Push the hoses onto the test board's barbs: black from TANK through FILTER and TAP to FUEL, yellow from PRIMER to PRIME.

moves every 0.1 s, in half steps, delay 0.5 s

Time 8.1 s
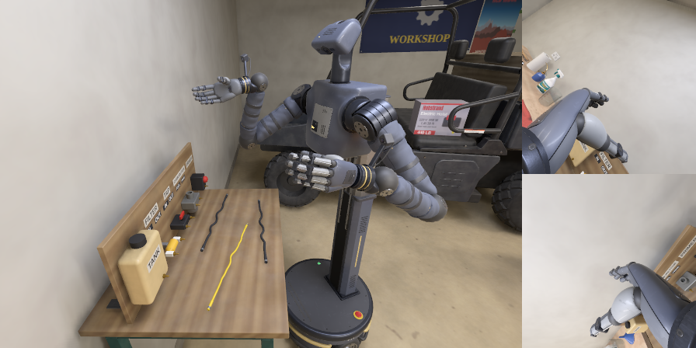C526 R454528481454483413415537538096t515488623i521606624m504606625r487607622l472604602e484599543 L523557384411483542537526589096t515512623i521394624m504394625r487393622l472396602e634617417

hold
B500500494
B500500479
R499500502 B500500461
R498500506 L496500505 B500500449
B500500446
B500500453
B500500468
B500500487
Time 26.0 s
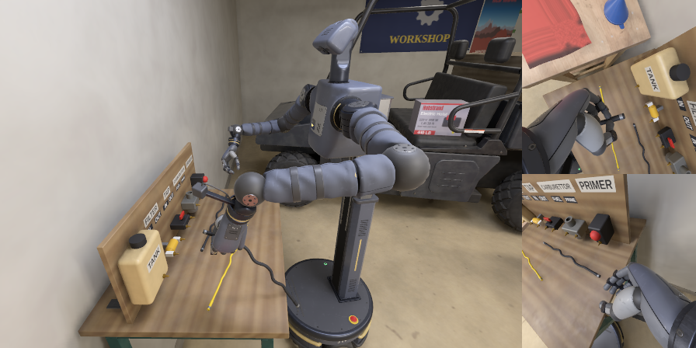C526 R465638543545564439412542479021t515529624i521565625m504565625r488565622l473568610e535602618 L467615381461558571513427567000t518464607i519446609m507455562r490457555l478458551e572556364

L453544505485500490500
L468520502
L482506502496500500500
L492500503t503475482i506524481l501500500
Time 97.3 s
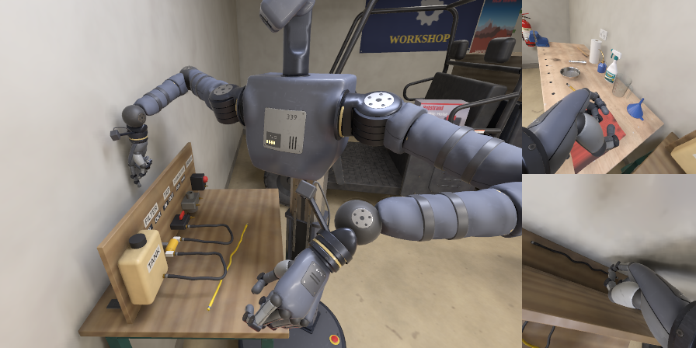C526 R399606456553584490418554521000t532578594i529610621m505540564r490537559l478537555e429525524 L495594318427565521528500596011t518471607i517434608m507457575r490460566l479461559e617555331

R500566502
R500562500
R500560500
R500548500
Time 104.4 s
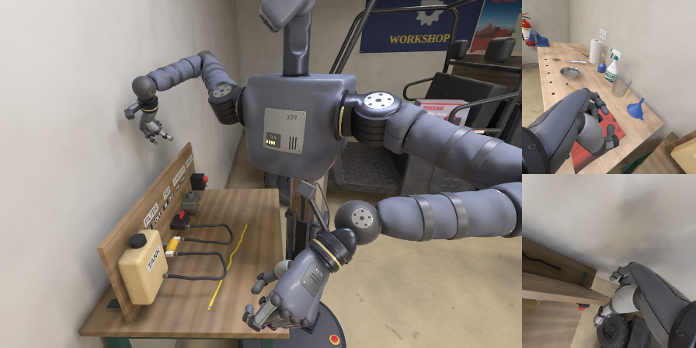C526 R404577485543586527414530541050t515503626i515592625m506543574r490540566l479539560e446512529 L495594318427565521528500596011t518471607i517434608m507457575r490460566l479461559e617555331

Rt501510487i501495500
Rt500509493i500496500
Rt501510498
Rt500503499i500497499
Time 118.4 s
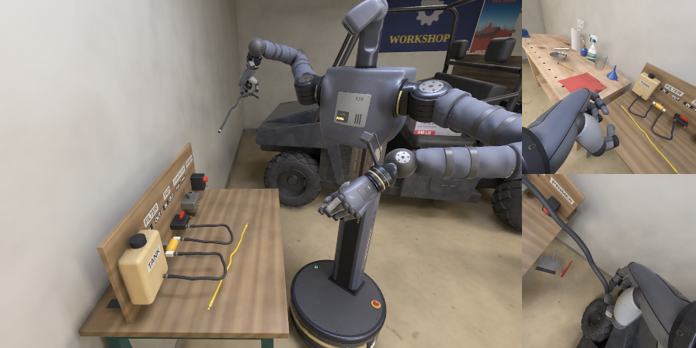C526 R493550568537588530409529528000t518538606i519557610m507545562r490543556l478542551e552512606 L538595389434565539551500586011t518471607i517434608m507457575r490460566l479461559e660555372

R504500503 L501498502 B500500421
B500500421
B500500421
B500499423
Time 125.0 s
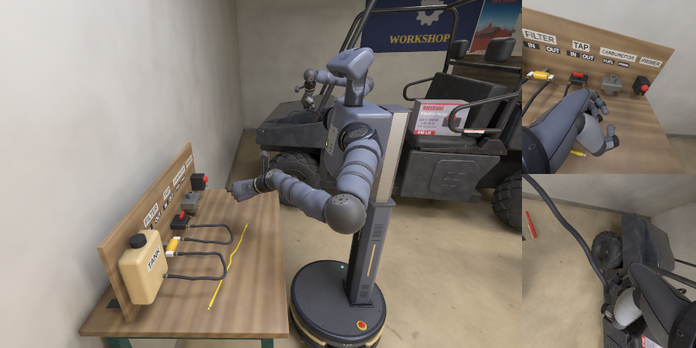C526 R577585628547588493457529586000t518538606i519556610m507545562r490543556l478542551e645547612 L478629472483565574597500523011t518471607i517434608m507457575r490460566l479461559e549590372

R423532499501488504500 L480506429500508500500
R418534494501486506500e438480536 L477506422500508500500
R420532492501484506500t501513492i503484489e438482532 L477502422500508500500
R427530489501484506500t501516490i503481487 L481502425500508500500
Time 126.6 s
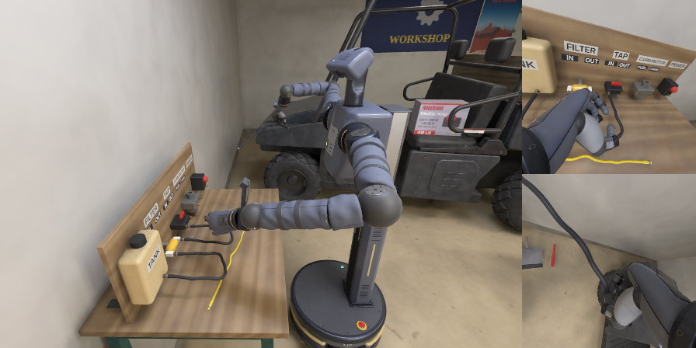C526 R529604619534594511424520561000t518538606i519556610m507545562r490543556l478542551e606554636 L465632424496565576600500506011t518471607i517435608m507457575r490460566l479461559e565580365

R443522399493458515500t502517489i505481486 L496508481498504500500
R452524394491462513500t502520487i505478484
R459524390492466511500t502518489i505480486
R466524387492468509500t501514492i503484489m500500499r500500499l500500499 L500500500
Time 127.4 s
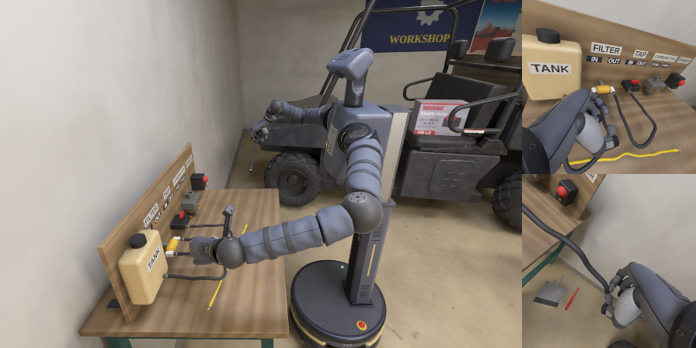C526 R498616580505599514400505503000t518538606i518556610m507545562r490543556l478542551e566594635 L459636402505564576600500493011t518471607i517434608m507457575r490460566l479461559e557586368

R508544389
R515552395l501500500
R521564404
R528576414e490544437
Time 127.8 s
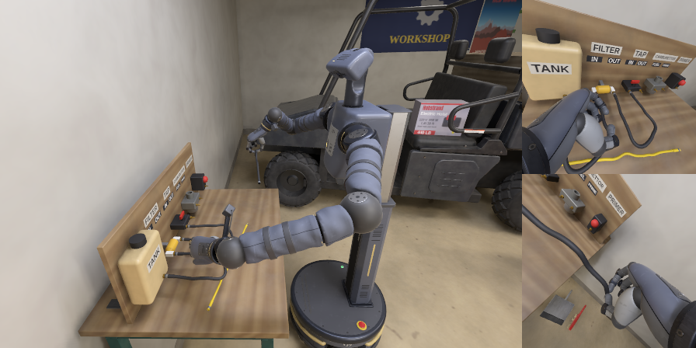C526 R492622554499599511401500487000t519537606i519556610m507545561r490543555l478542550e548607622 L459636402505565576600500493011t518471607i517434608m507457575r490460566l479461559e557586368

R530586433
R531594449t501515491i503483488
R525592468t502518489i504480486
R518580481t502520487i504478483
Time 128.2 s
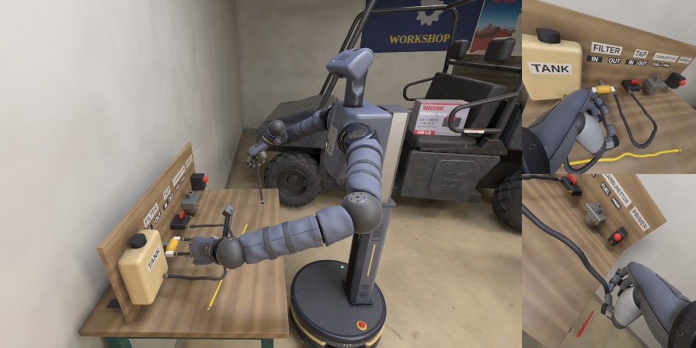C526 R494633530498599510401500485000t519537606i519556610m507545563r490543556l478542551e535617603 L459636402505565576600500494011t518471607i517434608m507457575r490460566l479461559e557586368

R512560492t502521485i505477482
R507542497t502517489i505481486m500500499r500501499
R502526500t501514492i503484489e507502507
R500514500t501513493i503485490r500500499
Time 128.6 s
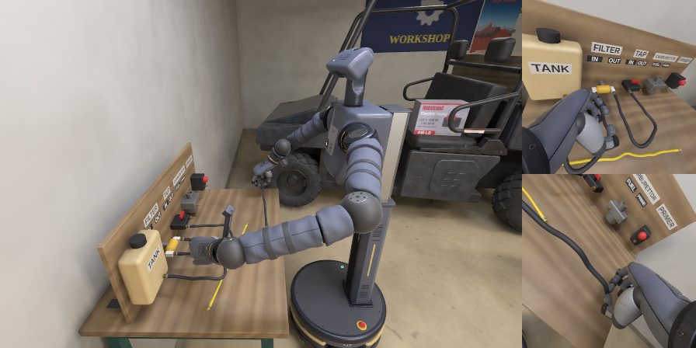C526 R500652517499599511401500485000t518537606i519556610m507545563r490543556l478542551e536627592 L459636402505565576600500494011t518471607i517434608m507457575r490460566l479461559e557586368

R500506500
Rm500500501
Rt502516490i504482487
Rt502519488i504480485
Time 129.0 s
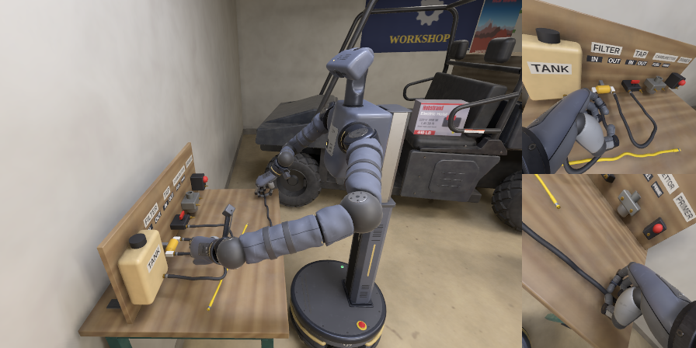C526 R502664515498599510401500485000t518538606i518555610m507545562r490544556l478542551e541633592 L459636402505565576600500493011t518471607i517434608m507457575r490460566l479461559e557586368

Rt502521485i505478482
Rt502518488i504481485m500500501r500499501l500499501
Rt501507495i502493493m500499505r500499503
Rt499495501i499506497m500498508r500499506l501498505
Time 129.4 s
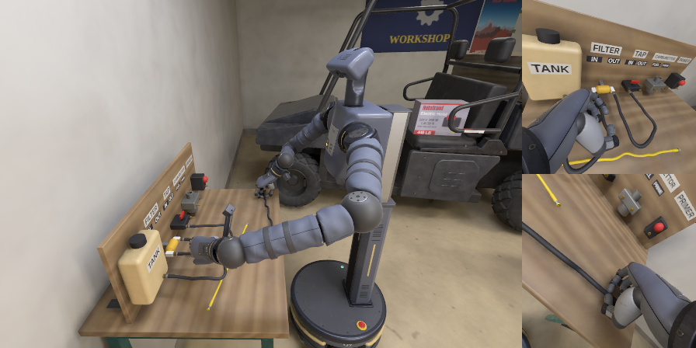C526 R502665515498599510401499485000t518538606i519555610m507545562r490543555l478542550e541632592 L459636402505565576600500493011t518471607i517434608m507457575r490460566l479461559e557586368

Rt499491501i498510498m500500507r500498506l501498507
R500500500t499489502i498510499m500500506r500499504
Rt499491501i499506501m500500502r500500502
Rt500497500m500500502r500500502l500500502
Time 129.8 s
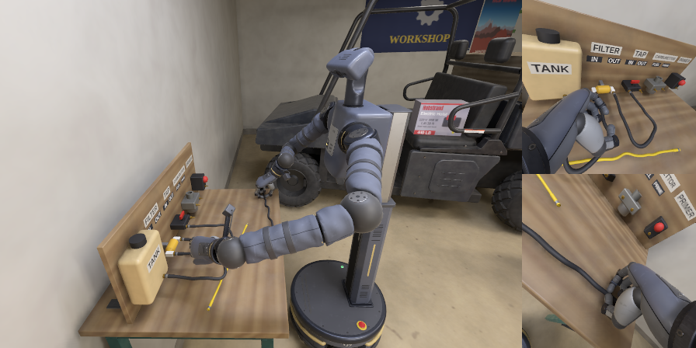C526 R502665515498599510401499485000t518538606i519555609m507545563r490543556l478542551e541633592 L459636402505565576600500493011t518471607i517434608m507457575r490460566l479461559e557586368

Rt500501500m500500502
Ri500499500r500500502
Rr500500502
Rl501500501
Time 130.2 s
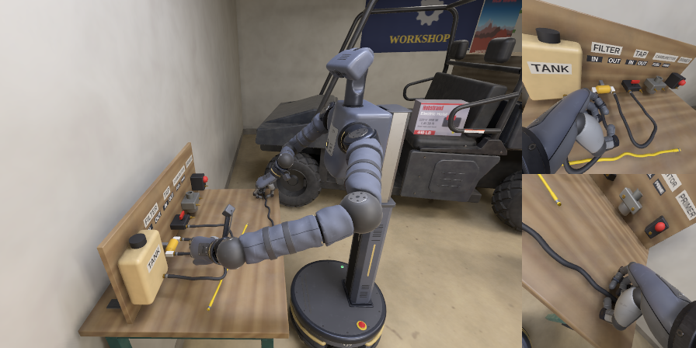C526 R502665515498599510401500485011t518529607i518565607m507544572r490541562l479539558e542633592 L459636402505565576600500493011t518471607i517434608m507457575r490460566l479461559e557586368

Rr500499501
R500492500r500499501
R500482500
R500470500490502498500
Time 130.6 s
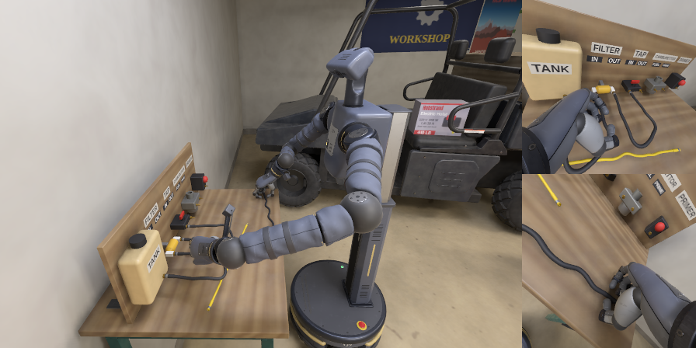C526 R502665515498599510401500485011t517528607i517565608m507544574r490541564l478539559e542633592 L459636402505565576600500494011t518471607i517434608m507457575r490460566l479461559e557586368

R500460500478504498500
R502456502466508497500
R501458504456512495500
R501464504458510496500
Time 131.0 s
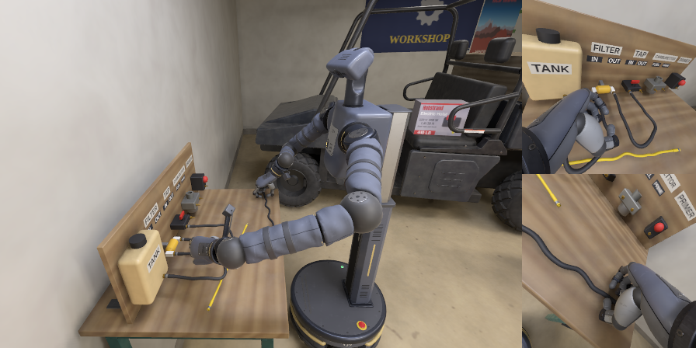C526 R502664515498599510401500485010t517529607i517565608m507544574r490540566l479539560e541632592 L459636402505565576600500494011t518471607i517434608m507457575r490460566l479461559e557586368

R500472502468508498500
R500484500480506498500
hold
hold
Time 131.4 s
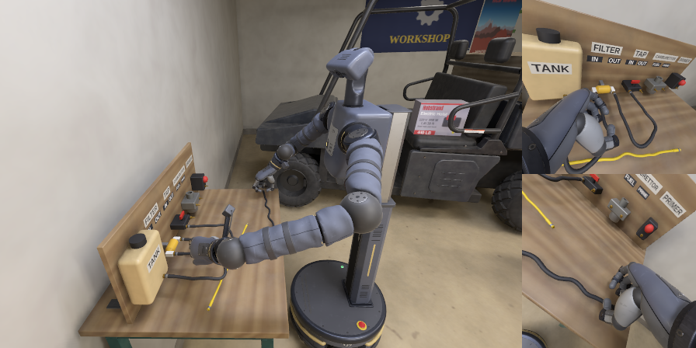C526 R502655514500600491401499490010t517529607i517565608m507544574r490540566l479539560e543632596 L459636402505564576600500493011t518471607i517434608m507457575r490460566l479461559e557586368

hold
R500498502 L502500502
R492492509498498498500e495486513 L505500513
R483486521495498495500 L511500527498498502500
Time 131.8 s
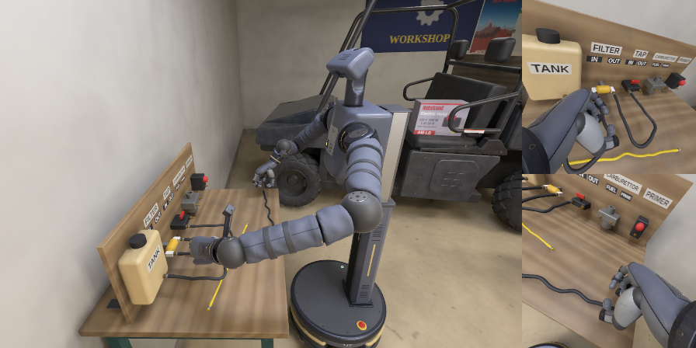C526 R503650514501596470400500495010t517529607i517565608m507544574r490540566l479539560e550632602 L459636402505565576600500493011t518471607i517434608m507457575r490460566l479461559e557586368

R469478543492498490500 L518500551494498501500
R455470562487498485500 L528500575490498500500
R441468580484498480500 L535502599488496500500
R435472591482498480500 L539506608488494500500
R435478587483498482500 L537508601488496500500
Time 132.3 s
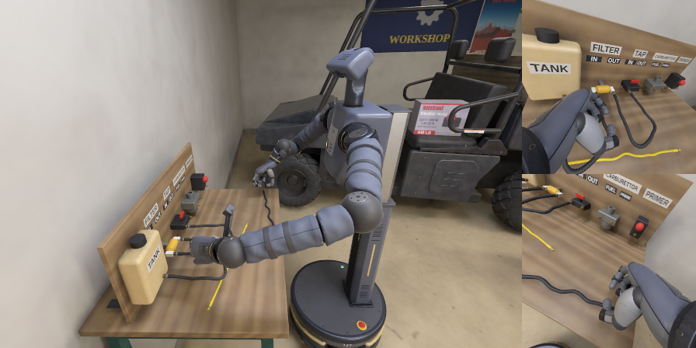C526 R502650514502595470400501495010t517529607i517565608m507544574r490540566l479539560e550631603 L460636403505565576600500494011t518471607i517434608m507457575r490460566l479461559e557586368

R441486578483498482500 L533508590490498500500
R445496570485498483500 L528510583492498500500
R447504569485498483500 L527510579492496500500
R449510569486496481500 L527510577492496500500
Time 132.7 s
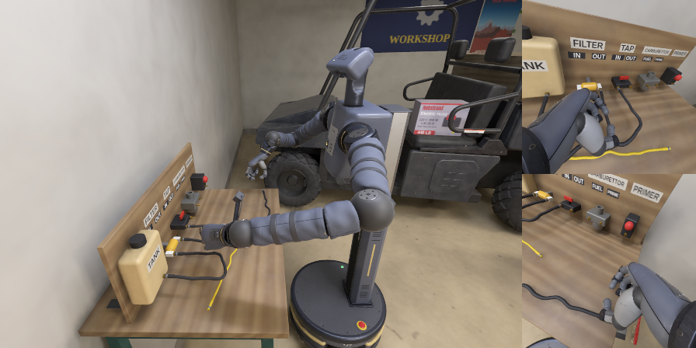C526 R493644526513592462401511493010t517529607i517565608m507544574r490540566l479539560e551622613 L465637418503570572600500496011t518471607i517434608m507457575r490460566l479461559e562583366

R450516567484496480500 L530512584490496500500
R450522565482498478500 L533516597488496500500
R456524558484498478500 L536518605488496500500
R469520541489498483500 L537520610488494500500
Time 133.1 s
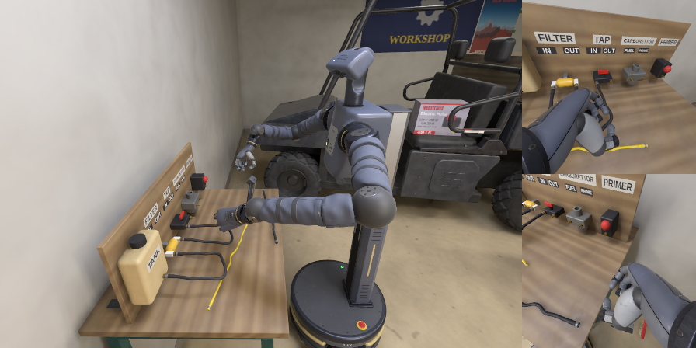C526 R480640543525584451403523489010t517529607i517565608m507544574r490540566l479539560e553615620 L472639438501575566600500498011t518471607i517434608m507457575r490460566l479461559e562581366

R483514523494498491500 L539520612487494502500
R494508509 L540522612487494502500
L540524612486496499500
R500500500500502500500 L539526612486496499500e416562603
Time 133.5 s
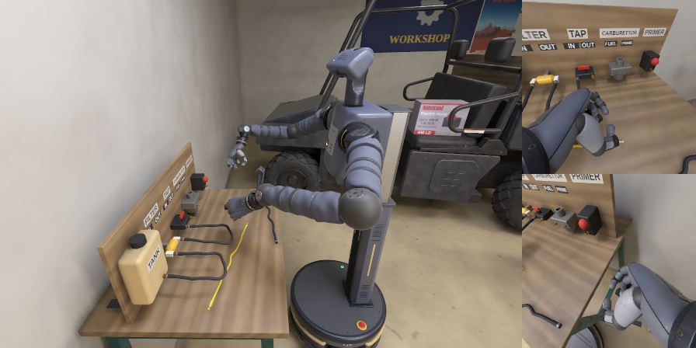C526 R470643558539572442408536483010t517529607i517565608m507544574r490540566l479539560e548614617 L479642457500580560600500500011t518471607i517434608m507457575r490460566l479461559e555585369

L539528610484494499500e421560619
L539530608482494498500e430556633
L538530604482494498500e444548636
L534528593484494499500e460536629
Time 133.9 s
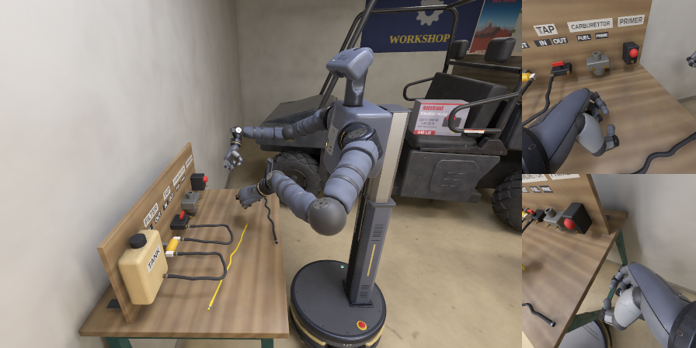C526 R465646564546564439412542479010t517529607i517565608m507544574r490540566l479539560e543614614 L488647481498585553600500504011t518471607i517434608m507457575r490460566l479461559e539598380

L528524573484496499500e474526609
L519518549488496500500e487516575
L511510527
L504504511498500500500
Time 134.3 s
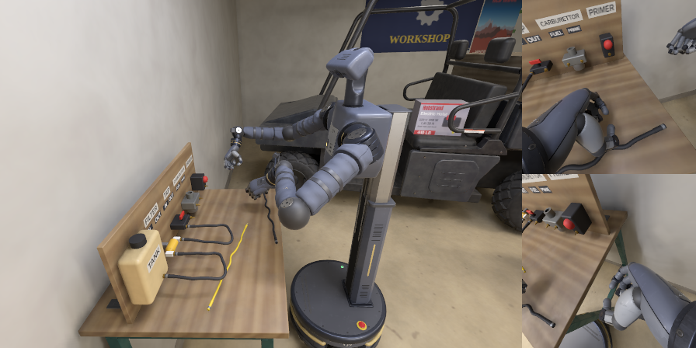C526 R465646564545564438412542479010t517529607i517565608m507544574r490540566l479539560e543614614 L496653505497591542600500508011t518471607i517434608m507457575r490460566l479461559e522611405

hold
hold
hold
L500506500
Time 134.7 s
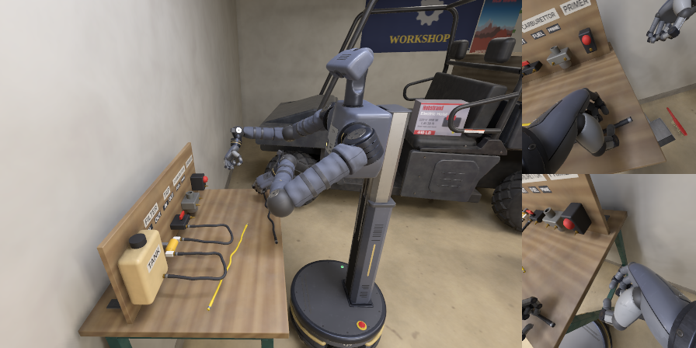C526 R465646564545564438412542479010t517529607i517565608m507544574r490540566l479539560e543614614 L502658521496595532599500512011t518471607i517434608m507457575r490460566l479461559e516617428

L502514502
L502522502
L501526504
L501524504
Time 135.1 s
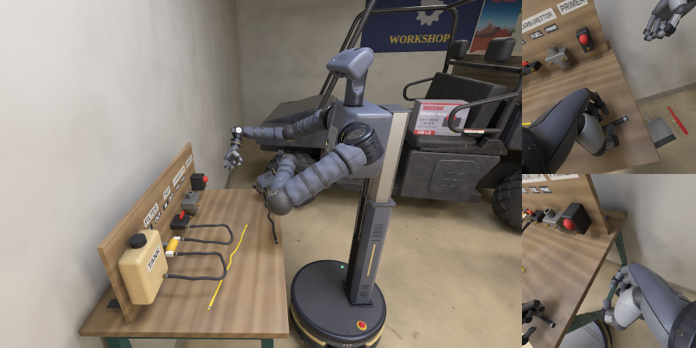C526 R465646564545564438412542479010t517529607i517565608m507544574r490540566l479539560e543614614 L502659522496595531599500512011t518471607i517434608m507457575r490460566l479461559e516617431

L501520504t500496500i501504500
L500514502t500495500i501505500
L500508500i501505500
L500504500i500505500
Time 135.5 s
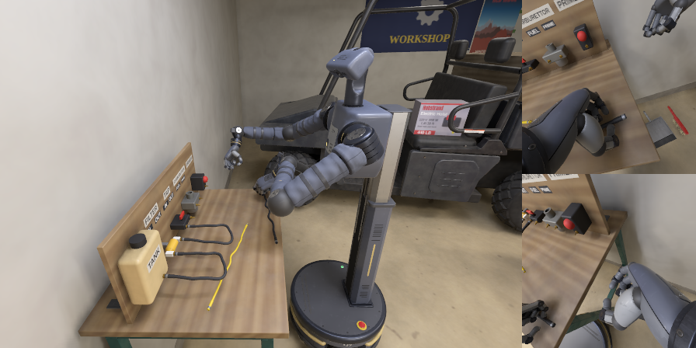C526 R465646564545564438412542479010t517529607i517565608m507544574r490540566l479539560e543614614 L503662523496595531599500512011t518471607i517434608m507457575r490460566l479461559e517619431

Li500505500
L498504500t499499500i500505500
Lt500498500i501505500
Lt500497500i501505500
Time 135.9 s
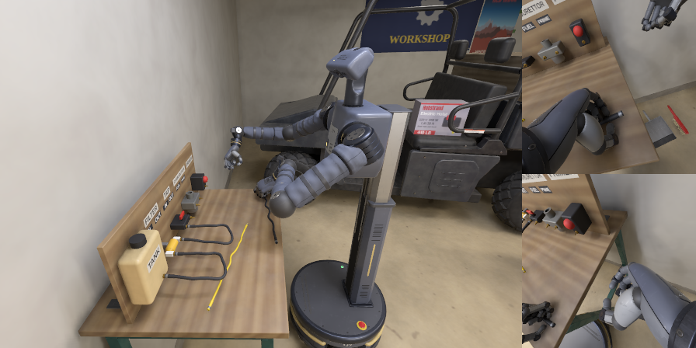C526 R465646564545564438412542479010t517529607i517565608m507544574r490540566l479539560e543614614 L503666523496595531599500512005t518468606i518438608m507457575r490460566l479461559e518621431

Lt500496500i501505500
Lt500496498i501504498m500500499
L500506500t501485491i503514490m500500497r500499498l500500498
L500504500t503475483i505522482r500500497l501500497
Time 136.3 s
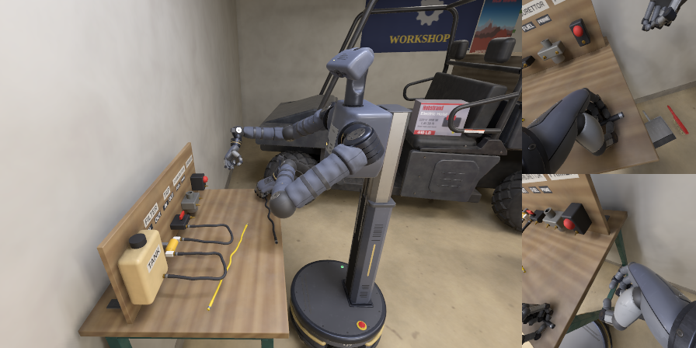C526 R465646564545564438412542479010t517529607i517565608m507544574r490540566l479539560e543614614 L503666523496595531599500512001t518466606i519443608m507457575r490460566l479461559e518621431

L500498498t503473481i505524480m500500497
L501486496t503474482m500500497r500500497l501499497e493488496
L502456492502500500500t503476483i506523482m500500497r500500497e487478493
L502428490504500499500t502479487i504521485m500500497l500500498e484472487
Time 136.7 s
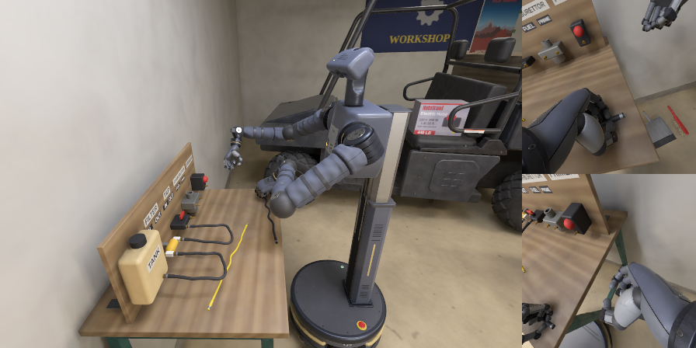C526 R465646564545564438412542479010t517529607i517565608m507544574r490540566l479539560e543614614 L503666523496595531599500512000t518466606i519445608m507457574r490460566l479461559e518621431

L501400486509500498500t502483490i504518489m500500497r500500497l500500498e482464480
L501378484513500498500t501487493i503514492m500500497l500500498e480456478
L502364482517502497500t501485491i503516490m500500497r500499497l500499498e481452474
L502362480521502496500t502482489i504518488m500500497r500499497l500499498e484452470
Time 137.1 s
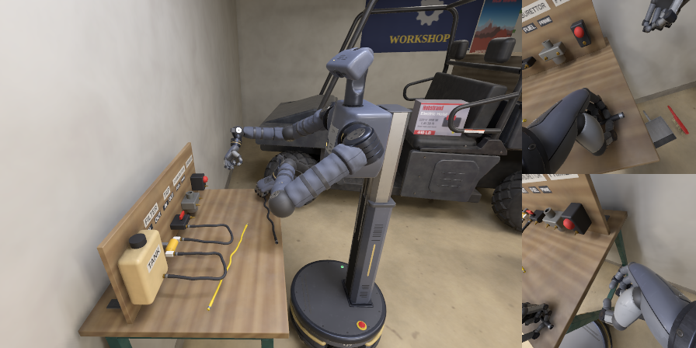C526 R465646564545564438412542479010t517529607i517565608m507544574r490540566l479539560e543614614 L503664523496595531599500512000t518464606i519445608m507457570r490460562l479460556e517620431

L502362478526500495500t502479487i504520486m500500497e488454469
L503364476527500495500t503477484i505522483m500499498r499499498e492456468
L502366472527502495500t503475482i506524480l500499499e497456467
L503368466526500495500t503473480i506526478m500499499r499499499e497456467
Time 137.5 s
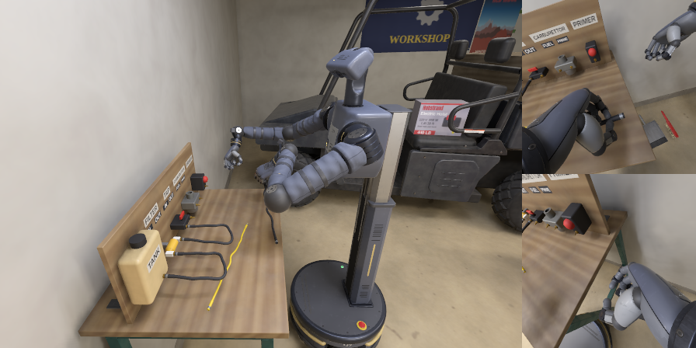C526 R465646564545564438412542479010t517529607i517565608m507544574r490540566l479539560e543614614 L503641520497592539599498512000t518464607i519445609m507456567r491460559l479460553e514613427

L501374455526496493500r500498499e502458462
L497384442524492491500t504473479e507460455
L490402427521484486500t504473479e517456438
L483420413518474481500e528450422
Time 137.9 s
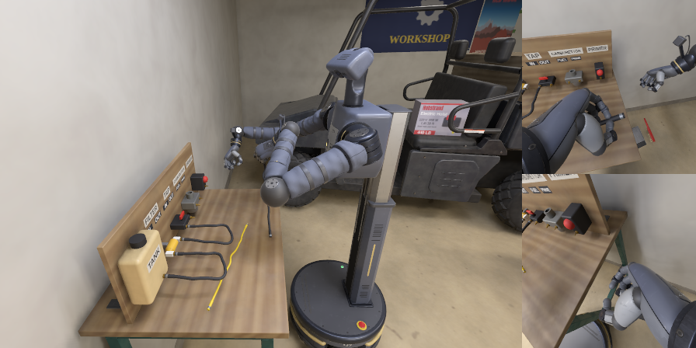C526 R465646564545564438412542479010t517529607i517565608m507544574r490540566l479539560e543614614 L504610516500583556599492510000t518464607i519446609m507456563r490459556l478459552e511602421

L472444407517464477500e538456422
L464464405516456473500t504473479e546460424
L457480410516452473500e546474432
L454492415518450473500e544490446
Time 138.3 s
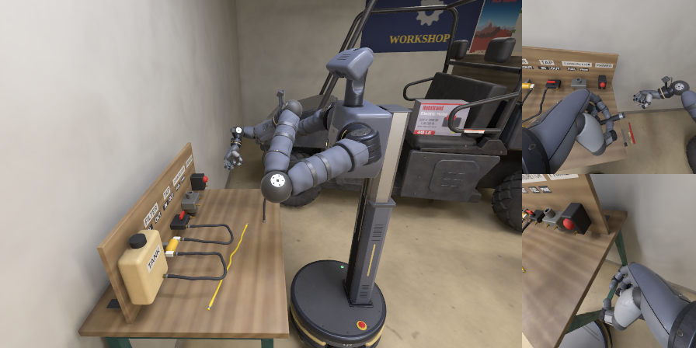C526 R465646564545564438412542479010t517529607i517565608m507544574r490540566l479539560e543614614 L503584505502571570598485513000t518464607i519446609m507455563r490457556l478458551e511593412

L453504419521450476500t503476482i506524481
L453512421523450478500t502480486i504520485m500499498r500499499l500499499
L454526423522450482500t502484490i504517489
L455542428520450484500t501486492i503515491m500499499
